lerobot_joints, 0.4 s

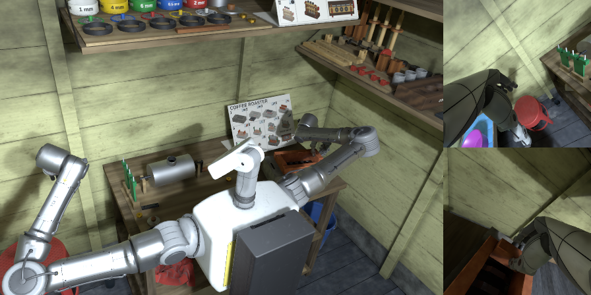R joints 52 107 -73 107 69 -85 126, 434 -731 137, -1 1 -100, -26 -96 -1, 20, tips 15 30 134, 26 67 135, 7 67 135, -11 47 60. L joints 10 86 26 129 85 -92 39, 483 468 322, 0 0 -100, -100 0 0, 104, tips 9 10 133, 25 -112 135, 7 -113 135, -11 -113 131. Torso joints 650. Base. Camera -594 500 1202, 69 -43 -58, -49 -87 7
{"right_j1.pos": 51.7, "right_j2.pos": 106.7, "right_j3.pos": -73.1, "right_j4.pos": 107.5, "right_j5.pos": 69.1, "right_j6.pos": -85.4, "right_j7.pos": 125.7, "right_grip.pos": 20, "right_thumb_x.pos": 15.2, "right_thumb_y.pos": 30.2, "right_thumb_z.pos": 134.0, "right_index_x.pos": 26.1, "right_index_y.pos": 66.9, "right_index_z.pos": 135.4, "right_middle_x.pos": 6.8, "right_middle_y.pos": 66.5, "right_middle_z.pos": 135.5, "right_ring_x.pos": -10.9, "right_ring_y.pos": 46.8, "right_ring_z.pos": 60.3, "left_j1.pos": 9.8, "left_j2.pos": 85.8, "left_j3.pos": 25.6, "left_j4.pos": 128.8, "left_j5.pos": 84.6, "left_j6.pos": -91.7, "left_j7.pos": 39.4, "left_grip.pos": 100, "left_thumb_x.pos": 8.8, "left_thumb_y.pos": 9.9, "left_thumb_z.pos": 133.1, "left_index_x.pos": 24.9, "left_index_y.pos": -112.5, "left_index_z.pos": 134.8, "left_middle_x.pos": 6.5, "left_middle_y.pos": -112.5, "left_middle_z.pos": 135.3, "left_ring_x.pos": -11.3, "left_ring_y.pos": -113.2, "left_ring_z.pos": 131.3, "t1.pos": 650.4, "forward.pos": 0.0, "left.pos": 0.0, "turn_left.pos": 0.0}

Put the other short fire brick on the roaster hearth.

{"right_j1.pos": 50.9, "right_j2.pos": 106.3, "right_j3.pos": -73.5, "right_j4.pos": 107.5, "right_j5.pos": 68.5, "right_j6.pos": -84.4, "right_j7.pos": 126.6, "right_grip.pos": 5, "right_thumb_x.pos": 13.2, "right_thumb_y.pos": 45.2, "right_thumb_z.pos": 130.0, "right_index_x.pos": 25.3, "right_index_y.pos": 61.9, "right_index_z.pos": 134.1, "right_middle_x.pos": 6.4, "right_middle_y.pos": 58.2, "right_middle_z.pos": 132.5, "right_ring_x.pos": -10.9, "right_ring_y.pos": 46.2, "right_ring_z.pos": 60.1, "left_j1.pos": 9.8, "left_j2.pos": 85.8, "left_j3.pos": 25.6, "left_j4.pos": 128.8, "left_j5.pos": 84.6, "left_j6.pos": -91.7, "left_j7.pos": 39.4, "left_grip.pos": 100, "left_thumb_x.pos": 8.8, "left_thumb_y.pos": 9.9, "left_thumb_z.pos": 133.1, "left_index_x.pos": 24.9, "left_index_y.pos": -112.5, "left_index_z.pos": 134.8, "left_middle_x.pos": 6.5, "left_middle_y.pos": -112.5, "left_middle_z.pos": 135.3, "left_ring_x.pos": -11.3, "left_ring_y.pos": -113.2, "left_ring_z.pos": 131.3, "t1.pos": 650.4, "forward.pos": -0.2, "left.pos": 0.0, "turn_left.pos": 0.0}
